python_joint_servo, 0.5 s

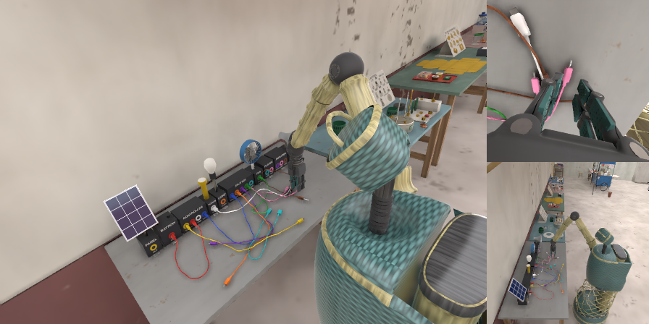R joints 146 16 -8 117 -19 -29 93, 633 -381 49, -1 0 -100, -100 2 1, 30. Torso joints 548. Base. Camera -154 532 976, 68 -51 -52, -66 -74 -14
arm.servo_j([2.547, 0.284, -0.140, 2.039, -0.338, -0.500, 1.617])
arm.gripper.move(0.030)
torso.move(0.548)
base.move(0.000, 0.000, 0.000)

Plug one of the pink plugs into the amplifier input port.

arm.servo_j([2.502, 0.286, -0.140, 2.037, -0.341, -0.450, 1.607])
